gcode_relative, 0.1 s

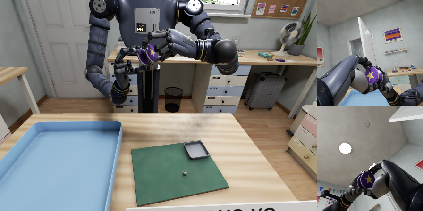R 486 5 348, 25 83 49, 27 -55 79, 48, tips 16 17 124, 23 82 128, 6 79 125, -10 43 56, -22 42 51. L 497 39 373, -26 -83 -50, -34 56 -75, 47, tips 14 -13 124, 24 -74 126, 6 -76 125, -10 -40 59, -21 -40 53. Base. Camera 1038 56 504, -85 2 -52, 0 100 4

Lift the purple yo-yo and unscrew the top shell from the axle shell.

T1 G91 G1 X-0.4 Y0.2 Z-0.1 A-2.5 B-9.3 C-5.5 S33.5
T2 G91 G1 X0.0 Y0.5 Z0.4 A2.5 B6.9 C3.9 S32.2
